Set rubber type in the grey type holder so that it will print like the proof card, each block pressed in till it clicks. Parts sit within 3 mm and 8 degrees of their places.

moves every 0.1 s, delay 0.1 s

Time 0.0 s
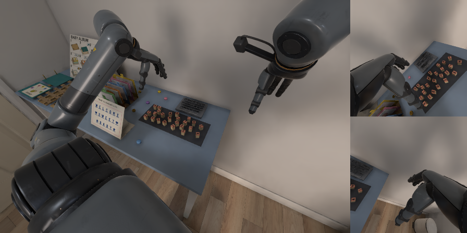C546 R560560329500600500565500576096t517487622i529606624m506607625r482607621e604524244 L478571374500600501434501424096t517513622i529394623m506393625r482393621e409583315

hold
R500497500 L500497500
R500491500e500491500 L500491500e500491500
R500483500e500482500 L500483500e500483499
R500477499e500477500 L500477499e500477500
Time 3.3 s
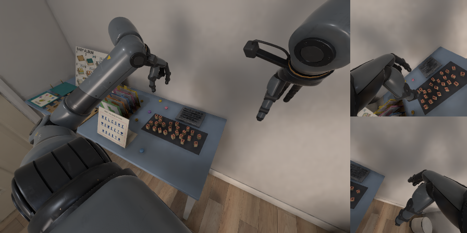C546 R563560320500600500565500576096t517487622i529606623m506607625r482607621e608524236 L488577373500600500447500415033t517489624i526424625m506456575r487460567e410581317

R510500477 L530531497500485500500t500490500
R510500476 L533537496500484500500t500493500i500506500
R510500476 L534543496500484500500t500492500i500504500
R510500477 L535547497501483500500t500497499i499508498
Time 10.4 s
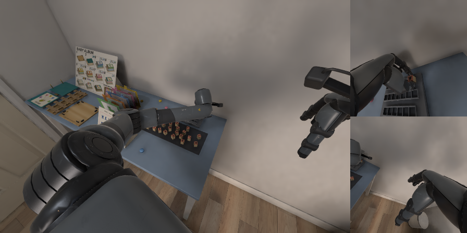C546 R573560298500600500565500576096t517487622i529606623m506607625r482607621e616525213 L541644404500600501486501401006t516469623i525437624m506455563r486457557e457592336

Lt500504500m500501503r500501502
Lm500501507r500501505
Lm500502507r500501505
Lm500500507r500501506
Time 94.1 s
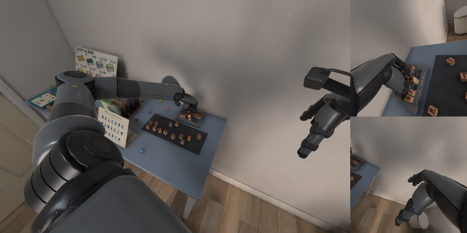C546 R573560298500600500565500576096t517487622i529606623m506607625r482607621e616526213 L524633392499600500402499481002t516467623i525441625m506455563r486457556e432560341

L518502497499529499500t503490497i499511496e527514509
L513504497500518500500i499510496
L509506498t503491497
L505505499t503491498i499509497
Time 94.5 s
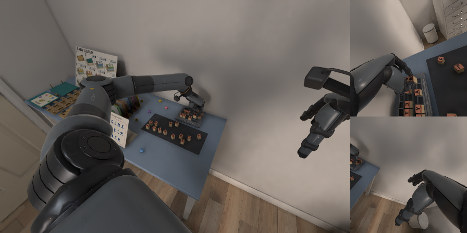C546 R573560298500600500565500576096t517487622i529606623m506607625r482607621e616525212 L531635390500600500401500516003t517467623i525441625m506455563r486457556e441565343

Lt503490497i499510496
L500501500t503487496i499512495
Lt502488496
Lt503487496i499513495
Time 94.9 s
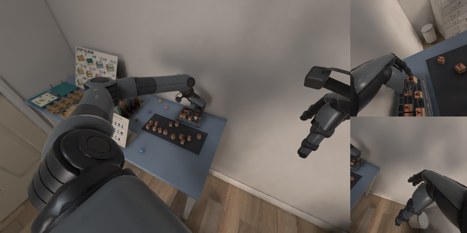C546 R573560298500600500565500576096t517487622i529606623m506607625r482607621e616525213 L532636390500600500401500516003t517467623i525441624m506455563r486457556e442565344

Lt503485496i499514495
Lt503485495i499515494
hold
Lt503487496i499514495
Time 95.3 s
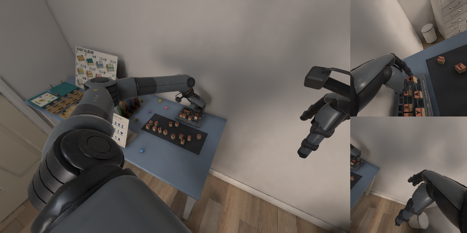C546 R573560298500600500565500576096t517487622i529606623m506607625r482607621e616525213 L532636390500600500401500516002t517466623i525440624m506455563r486457556e442565344

L502500500501500501500
L505500499502499503500t503489497i499513496
L505503498i499512496
L502508499t503490497i499511496
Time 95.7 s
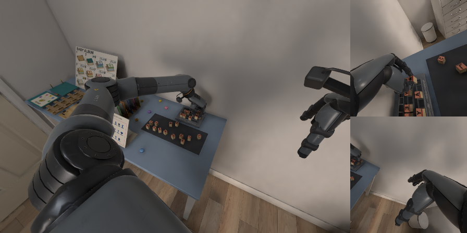C546 R573560298500600500565500576096t517487622i529606623m506607625r482607621e616525213 L533636390497600502401497515002t517467623i525441625m506455563r486457556e443565344

L500512500500500501500t503491498i499509497
L500512500t503492498i499508497
L500511500t502493498
L500510500t502493498i499507497
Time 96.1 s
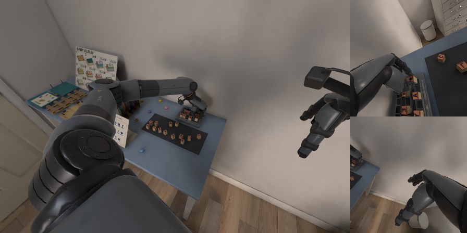C546 R573560298500600500565500576096t517487622i529606623m506607625r482607621e616525213 L534641390496600501401496515003t517467623i525441625m506455563r486457556e444568344

L500509500
L500510500t502489497i499507498
L500507500t503485495i499511496
Lt503484495i499512496
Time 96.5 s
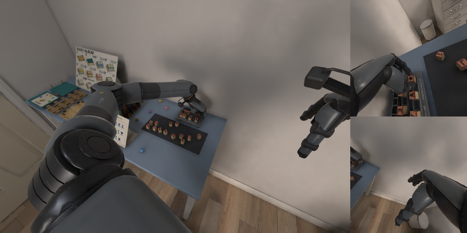C546 R573560298500600500565500576096t517487622i529606623m506607625r482607621e616526213 L534644390496600501401496515003t517468623i525442624m506455563r486457556e445569344

hold
L501501500t503486496
Lt503487496i499511496
L501497501i499510496
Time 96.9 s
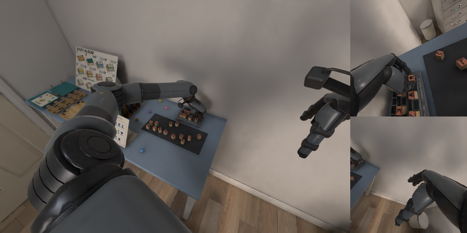C546 R573560298500600500565500576096t517487622i529606623m506607625r482607621e616526213 L534644390497600502401496515003t517468623i525442624m506455563r486457556e445569344

L500491501t503488497i499509497
L500485500
L500483499
L500484499t503490497i499509497
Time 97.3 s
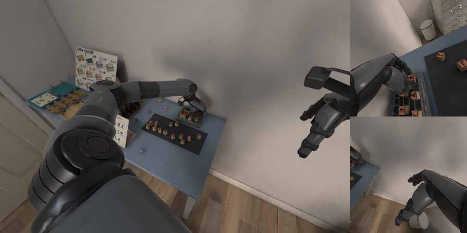C546 R573560298500600500565500576096t517487622i529606623m506607625r482607621e616525212 L533640390496600502401496515003t517467623i525441625m506455563r486457556e443567344

L500489500t503491498i499508497
Lt502492498
L500501500t502493498i499507498
L500503500
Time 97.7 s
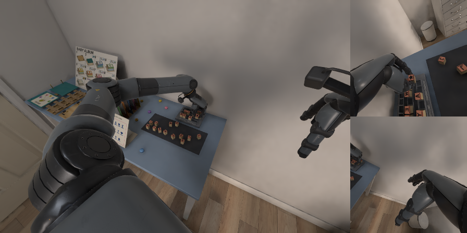C546 R573560298500600500565500576096t517487622i529606623m506607625r482607621e616525213 L533636390496600502401496515003t517467623i525441625m506455563r486457556e443566344

L500503500
Lt502494498
Li499506498r500500501
Lm500500501
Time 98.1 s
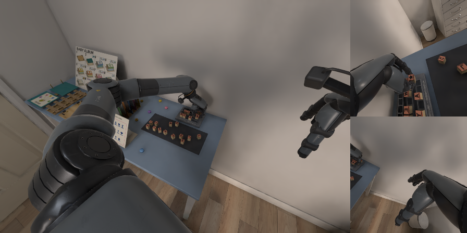C546 R573560298500600500565500576096t517487622i529606623m506607625r482607621e616525213 L534637390496600501401496515003t517467623i525440625m506455563r486457556e443566344

Lt502493498i500507497
Lt502491498i499509497
L497496498499494500500t502490498
L492492496496485500500t502487497i499512496e486487498
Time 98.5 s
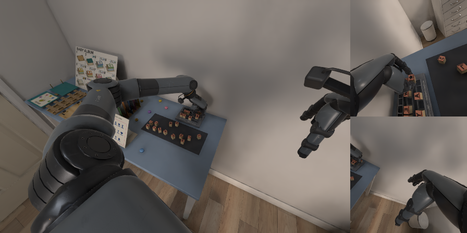C546 R573560298500600500565500576096t517487622i529606623m506607625r482607621e616525213 L533637390496600501401496514003t517467623i525440625m506455564r486457557e442566344

L487492494494477500500t502489497m500500499
L484496492493470499500t502491497i499510496r500500499
L482500490492467498500t502493498i499508497
L481500490492466497500t502494498i500507498
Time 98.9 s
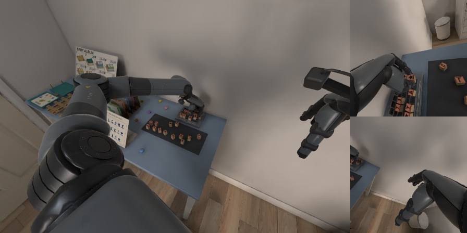C546 R573560298500600500565500576096t517487622i529606623m506607625r482607621e616526213 L528635387498600491403496476003t517467623i525441625m506455563r486457557e432559341

L481501490492466496500t502493498
L481501490493467495500t502492498
L481500489493467494500i499508497
L482500488494466493500t501493498
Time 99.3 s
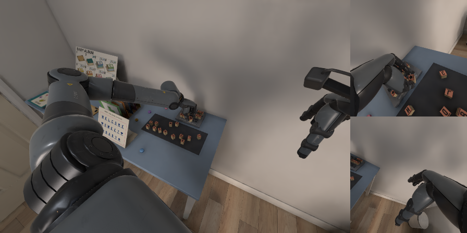C546 R573560298500600500565500576096t517487622i529606623m506607625r482607621e616526213 L520635382512598482426497433003t517467623i525440625m506455563r486457556e421553334

L484505490495470494500i499507497
L486512492497476495500
L490514494498485496500t502491497i499508497
L493511495499493498500t503488496i499511496
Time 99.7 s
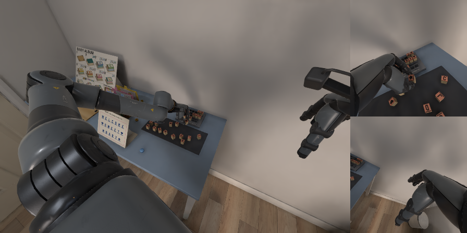C546 R573560298500600500565500576096t517487622i529606623m506607625r482607621e616526213 L514638378527595484458497409003t517467623i525440624m506455563r486457556e415555329

L495511498t503486496i499513496
L498515499t503485495i499515494
L500517499
L500515499t503487496i499514495
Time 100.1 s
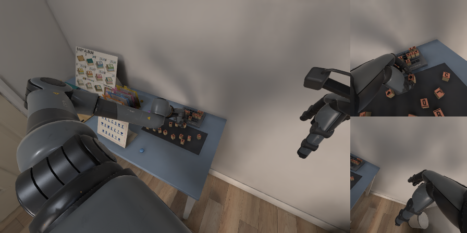C546 R573560298500600500565500576096t517487622i529606623m506607625r482607621e616526213 L512644377528595485461497408002t517466623i525441625m506455563r486457556e414560329

L499511500i499513495
L500507500t503488496
L500505500i499512496
L500503500t503490497i499510496
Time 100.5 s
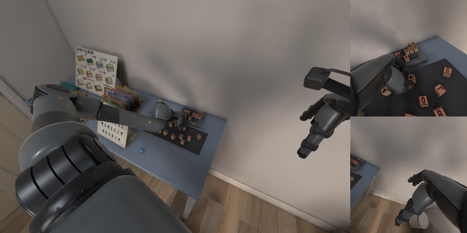C546 R573560298500600500565500576096t517487622i529606623m506607625r482607621e616526213 L512648377528595485461497408002t516466623i525441625m506455563r486457556e414563328

Lt501495499i499505499
Lt500501500i500500499
Li500499500
Lt500501500i500498500
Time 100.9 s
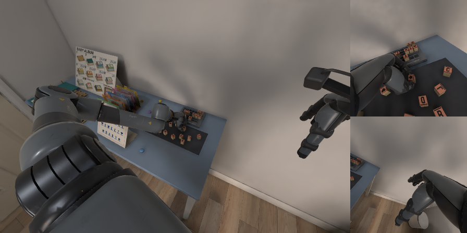C546 R573560298500600500565500576096t517487622i529606623m506607625r482607621e616526213 L512649377528595485461497408004t516468623i525439625m506455563r486457556e414563328

Lt500502500i500498500
Lt500504500i500496500
L500500500t500505500i500495500m500501505r500502505
Lm500502507r500501505
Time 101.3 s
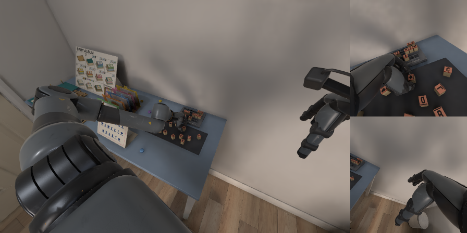C546 R573560298500600500565500576096t517487622i529606623m506607625r482607621e616526213 L512649377528595485461497408009t516471623i525436625m506455563r486457556e414563328

Lm500501508r500500506
Lt501502500m500500506r500501506
Lm500499504
Lm500500503r500501503
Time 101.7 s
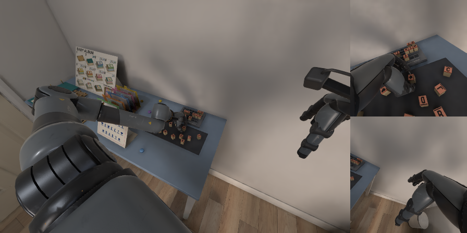C546 R573560298500600500565500576096t517487622i529606623m506607625r482607621e616526213 L512649377528595485461497408013t517474623i525433625m506456573r487459564e414564328

L499495500
L499489501m500500501r500500501
L498484502
L497480501
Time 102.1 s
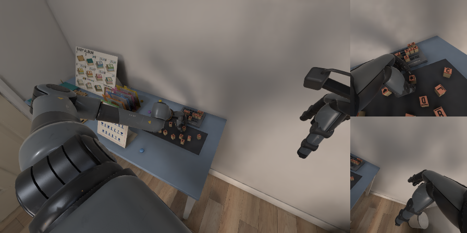C546 R573560298500600500565500576096t517487622i529606623m506607625r482607621e616526213 L512646377528595485461497408013t517475623i525433625m506456575r487460566e414560328

L497478502
L497478502i500501500
L500478501503500506500t500499500i500502500
L505477498507500514500t500501500i500500501
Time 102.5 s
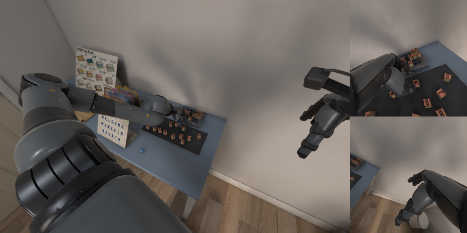C546 R573560298500600500565500576096t517487622i529606623m506607625r482607621e616526213 L510636378527595485461497408013t517475623i525433625m506456575r487460567e413551328

L507484496509501518500t500498500i500502500
L507495495510501519500t500492499i499508498m500500498r500500498e514514513
L506503496507500514500t500499501i500500499m500500501r500500501e513518510
L503505498503500506500m500500501r500500501e507513505
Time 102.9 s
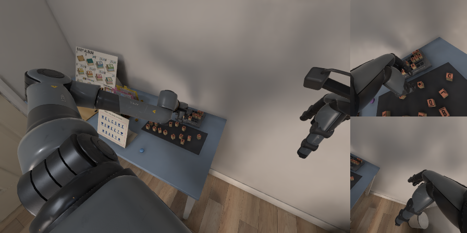C546 R573560298500600500565500576096t517487622i529606623m506607625r482607621e616525213 L512631377503600499461500408007t517470623i525438624m506456574r487460566e418555332

L500506499t500503501m500500501r500500501e503506502
hold
L500500500
hold
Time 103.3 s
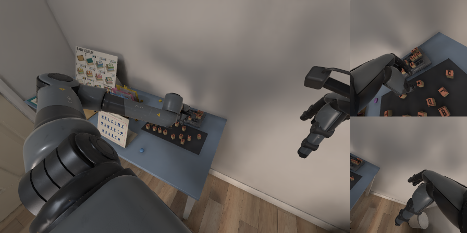C546 R573560298500600500565500576096t517487622i529606623m506607625r482607621e616525213 L513633377500600500461500408011t517473624i525434624m506456575r487460567e419556333

hold
hold
L500507500500499500500
L501514500
L501514500500499500500
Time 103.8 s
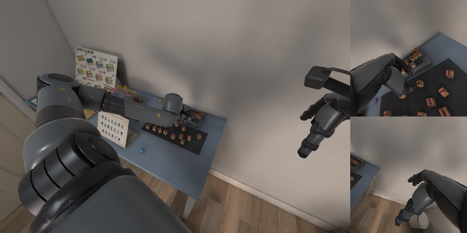C546 R573560298500600500565500576096t517487622i529606623m506607625r482607621e616525213 L512635377500600500462500408011t517473624i525434624m506456575r487460567e419559333

L500510500
L499506499
L500503499
L500501500
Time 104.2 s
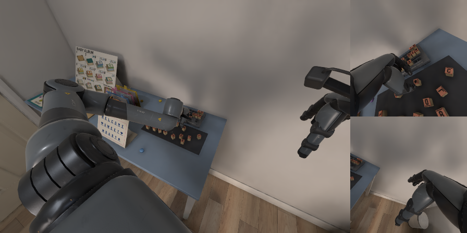C546 R573560298500600500565500576096t517487622i529606623m506607625r482607621e616525213 L513639377500600500463500407011t517473624i525434624m506456575r487460567e419561333

hold
hold
L501506500
L502512500500499500500
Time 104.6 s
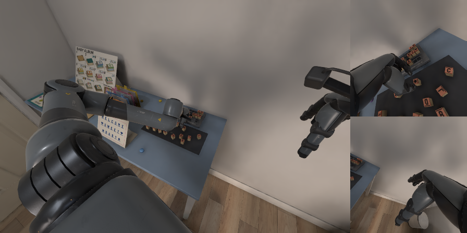C546 R573560298500600500565500576096t517487622i529606623m506607625r482607621e616525213 L513640377500600500463500407011t517473624i525434624m506456575r487460567e420562333

L501514499
L500512500t500495500i500501501
L500508500t500494500i500503501
L500504500i500504500
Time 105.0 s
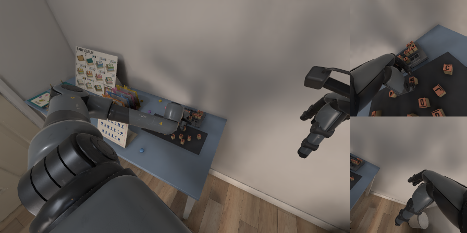C546 R573560298500600500565500576096t517487622i529606623m506607625r482607621e616525213 L513645377500600500463500407008t517470624i525435625m506456575r487460567e421566333

Li500506500
Lt500494498i499507498m500500499r500500499
Lt501488496i499512496m500500497r500500497
L500498500t502485495i499513495
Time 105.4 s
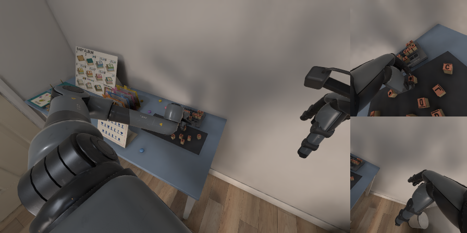C546 R573560298500600500565500576096t517487622i529606623m506607625r482607621e616525213 L513646377500600500463500407002t516466623i525439625m506456574r487460566e421566333

L500491500t502487496i499511496m500500497r500500497
L500483500m500500497r500500497
L500477500m500500497r500500497
L501474500500501500500t503489497m500500497r500500497
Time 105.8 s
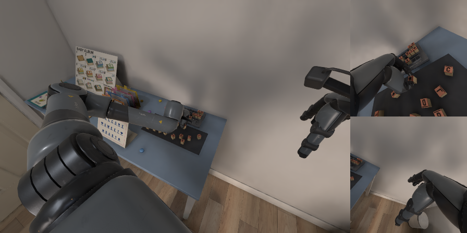C546 R573560298500600500565500576096t517487622i529606623m506607625r482607621e616525213 L513639377500600500463500407001t515465623i525440625m506456570r487460562e420562333

L504480503500508500500m500500497r500500497
L508488506500518500500t503490497i499510496m500500497
L512495508500526500500m500500497r500499498
L515498510500532500500i499509497m500500497r500499498
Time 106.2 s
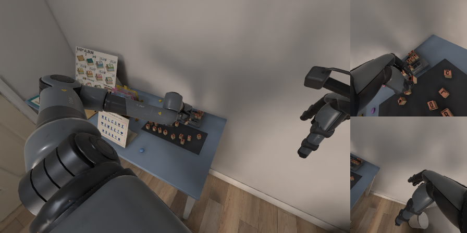C546 R573560298500600500565500576096t517487622i529606623m506607625r482607621e616525213 L516633379500600500442500419001t516465623i525439624m506456566r487459559e420557333

L516500511500534500500i499510497
L516500511500534499500t503488497i499512496m500499498r500499499
L515499511500533499500e520490514
L514499511500532500500t503489497i499511496r500499499
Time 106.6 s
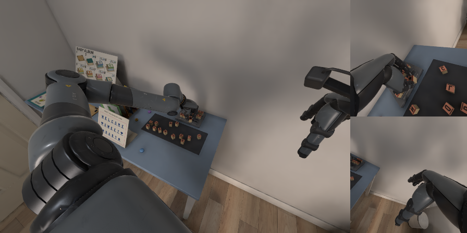C546 R573560298500600500565500576096t517487622i529606623m506607625r482607621e616526213 L523634383500600500410500457001t516465623i525439625m506455564r487458557e425554337

L515499511500532500500t503491497i499510496
L515500509500532500500t503492498i499508497
L515500508500530500500
L512502506500525500500t503491497i499510497
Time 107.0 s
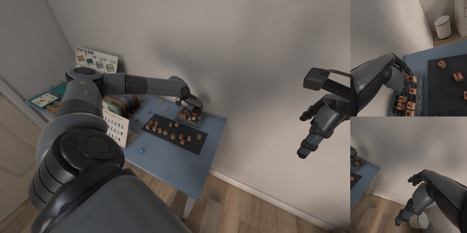C546 R573560298500600500565500576096t517487622i529606623m506607625r482607621e616526213 L530634388500600500400500503002t516466623i525439624m506455563r486458556e436559343

L509504505500516499500t503490497
L507506504
L504505502
L502503501
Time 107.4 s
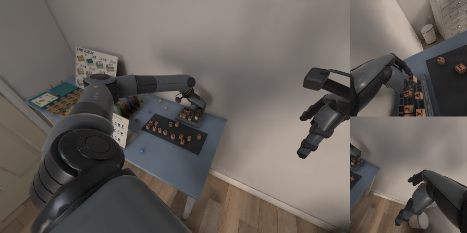C546 R573560298500600500565500576096t517487622i529606623m506607625r482607621e616526213 L533636390501600500401500517002t517465623i525439625m506455563r486458556e443563344

hold
hold
hold
L498502499499498500500t502491498i499509497
L496504499499497499500
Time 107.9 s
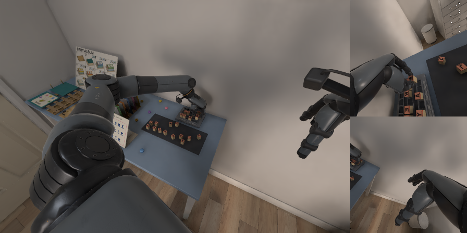C546 R573560298500600500565500576096t517487622i529606623m506607625r482607621e616526213 L533637390500600500401500516002t517465623i525439625m506455563r486458556e443563344

L497508500
L499511500t502492497
L500512500t502493498i499508498
L500510500t502494498i499507498
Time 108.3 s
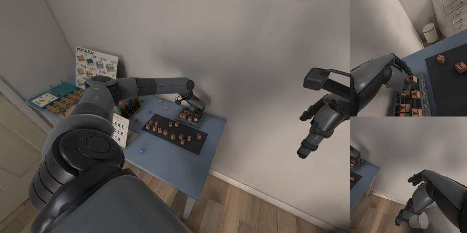C546 R573560298500600500565500576096t517487622i529606623m506607625r482607621e616526213 L532640390501600499401501514002t517466623i525439625m506455563r486458556e443565344

L500508500t502493498i499508497
L500506500
Li499507497
Lt502491497i499509497
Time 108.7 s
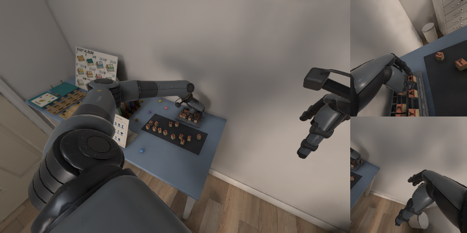C546 R573560298500600500565500576096t517487622i529606623m506607625r482607621e616526213 L532644390501600499401501514002t517466623i525439624m506455563r486458556e443567344

Lt502489497i499511497
Lt503487496i499513495
Lt502490497i499511496
L500501500t501497499i500503499
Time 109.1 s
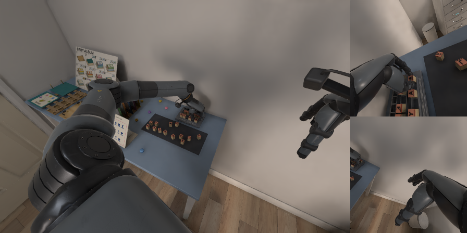C546 R573560298500600500565500576096t517487622i529606623m506607625r482607621e616526213 L532644390501600499401501514002t517465623i525439624m506455563r486458556e443567344

Lt500501500i500499500
Lt500501500i500498500
Lt500502500i500498500
Lt500503500i500498500
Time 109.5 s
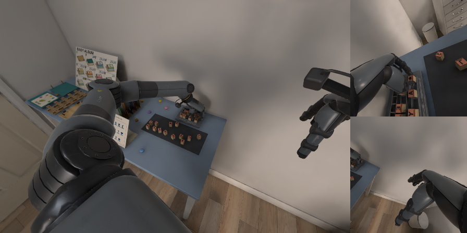C546 R573560298500600500565500576096t517487622i529606623m506607625r482607621e616526213 L532644390501600499401501514004t516467623i525437625m506455563r486458556e443567344

Lt500503500i500497500
Lt500504500i500498500m500501502r500501502
Lm500501505r500501504
hold
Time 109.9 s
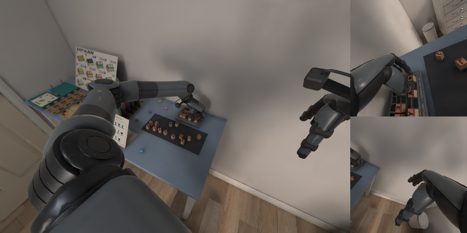C546 R573560298500600500565500576096t517487622i529606623m506607625r482607621e616526213 L532644390501600499401501514009t516470623i525434625m506456564r487458557e443567344

Lt501502500i500501500
hold
L499499500
Lt500502500
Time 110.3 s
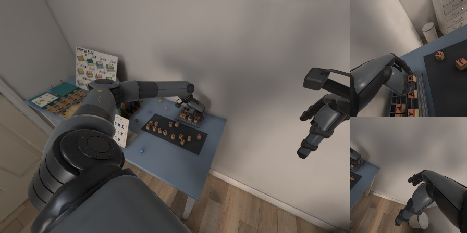C546 R573560298500600500565500576096t517487622i529606623m506607625r482607621e616526213 L532644390501600499401501514010t517472623i525435625m506456568r487459560e443567344

L500498500
L500495500
L500491500
L499485500t500500501
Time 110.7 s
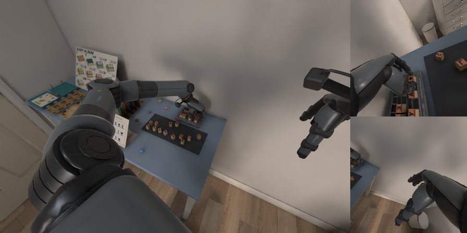C546 R573560298500600500565500576096t517487622i529606623m506607625r482607621e616526213 L532642390501600499401501514011t517473623i525435625m506456568r487459560e443566344

L498480500500498500500i500499500m500500503r500501503
L492486497500489500500m500500505r500501505e483482497
L483495495500479500500m500500505r500501505
L478499493500473500500
